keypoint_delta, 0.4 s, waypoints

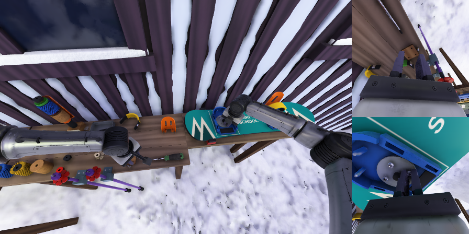R 307 596 373, 1 100 1, 72 0 -69, 9. L -190 530 155, 0 100 0, -58 0 -81, 30. Base. Head -6 55. Camera 660, 0 82 57, 100 0 0

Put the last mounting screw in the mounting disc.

R500495500507500493493500507 L455553479481501528519501472 B500500500
